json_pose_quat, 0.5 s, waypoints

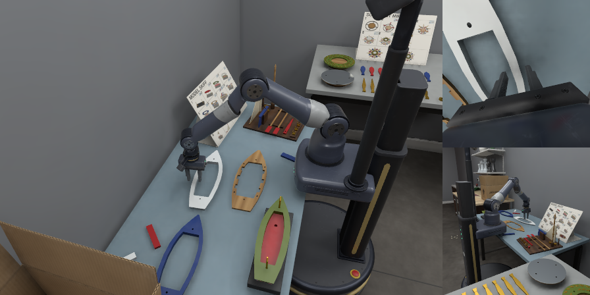R 602 176 771, 0 0 -100, 100 9 0, 40. Base. Camera 182 1120 1788, 22 -74 -64, -97 -26 -4
{"arm": {"position": [0.602, 0.176, 0.771], "rotation": [0.001, 0.674, 0.739, 0.001], "gripper": 0.040}, "base": [0.000, 0.000, 0.000]}

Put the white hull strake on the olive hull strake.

{"arm": {"position": [0.601, 0.176, 0.753]}}
